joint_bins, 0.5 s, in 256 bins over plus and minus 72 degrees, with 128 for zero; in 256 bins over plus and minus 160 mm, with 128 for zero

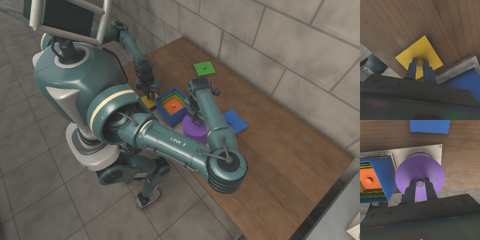R joints 106 73 -110 137 -91 83 55, 311 -262 132, 1 0 -100, 13 -99 0, 24. L joints 69 28 -96 127 -114 89 -40, 276 61 26, 0 1 -100, 63 -78 0, 17. Torso joints 375. Base. Camera -16 -582 811, 34 45 -83, 78 -62 -2

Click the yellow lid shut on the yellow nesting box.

135 128 136 128 140 137 127 56 142 127 146 136 154 140 134 26 129 128 128 128
